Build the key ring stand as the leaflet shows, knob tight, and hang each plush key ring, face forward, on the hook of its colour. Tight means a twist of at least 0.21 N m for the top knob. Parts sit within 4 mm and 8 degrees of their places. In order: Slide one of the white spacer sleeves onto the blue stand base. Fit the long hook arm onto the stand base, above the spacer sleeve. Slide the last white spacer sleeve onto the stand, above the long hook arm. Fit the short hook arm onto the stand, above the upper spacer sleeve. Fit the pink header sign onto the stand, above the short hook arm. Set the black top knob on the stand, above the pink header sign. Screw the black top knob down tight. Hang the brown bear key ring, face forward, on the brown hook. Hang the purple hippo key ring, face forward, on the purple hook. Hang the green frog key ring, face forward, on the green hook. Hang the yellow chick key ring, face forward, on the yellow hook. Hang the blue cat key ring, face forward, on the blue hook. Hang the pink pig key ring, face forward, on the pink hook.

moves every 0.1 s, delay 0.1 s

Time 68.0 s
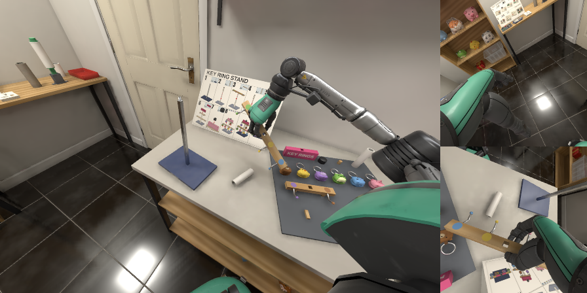C542 R546578361525592531418537457020t515529624i523565625m506564625r490543556l478542551e602547301 L377524219510598518587500451096t515512623i521394624m504394625r487393622l472396602e424523134 E474534

R533506448485486497500
R532510448485484497500
R530514448485483496500
R529516448485482496500
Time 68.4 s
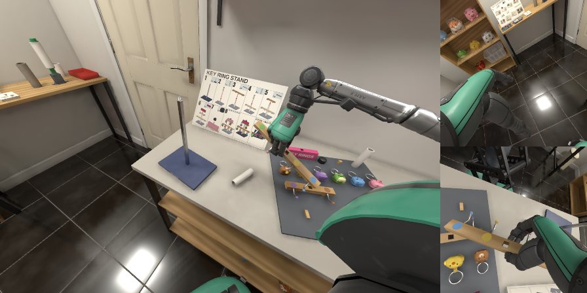C542 R562582336525596515434529430020t515529624i523565625m506564625r490543556l478542551e616529285 L377524220510598518587500451096t515512623i521394624m504394625r487393622l472396602e424523134 E474534

R529518448485481496500
R530519449485481495500t501530488
R533521452485481494500e502482485
R537522457485481493500
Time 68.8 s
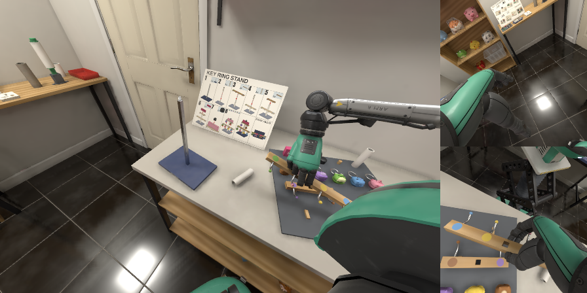C542 R574589317529596505456518412020t515529624i523564625m506564625r490543556l478542551e618518278 L377524220510598518587500451096t515512623i521394624m504394625r487393622l472396602e424523134 E474534

R543523464485483493500
R546523471486485492500
R544521479488487491500
R540518487491489492500
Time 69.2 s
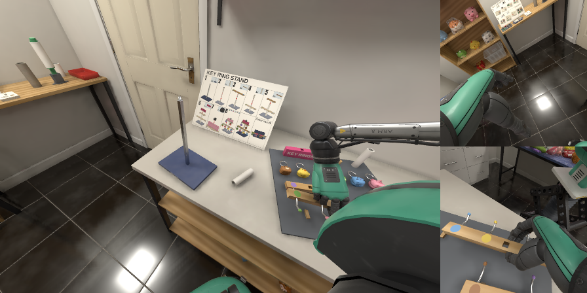C542 R595600302541591494482501402020t513530624i523564625m506565625r490543556l478542551e617513275 L377523219510598518587500451096t515512623i521394624m504394625r487393622l472396602e424523134 E474534

R531514493493493494500
R521509495496496495500
R511505497498497497500
Rt504529489
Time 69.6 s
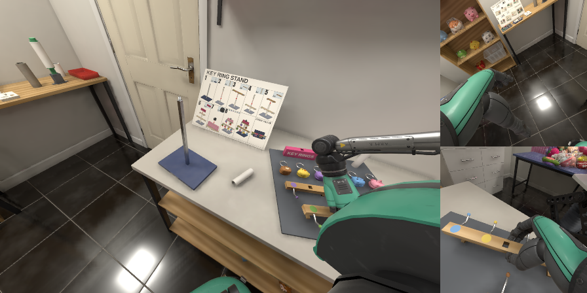C542 R604604300547588491489496401020t513530624i523564625m506565625r490543556l478542551e617513276 L377523219510598518587500451096t515512623i521394624m504394625r487393622l472396602e424523134 E474534

hold
hold
R499504500501502500500
R498509500502504500500
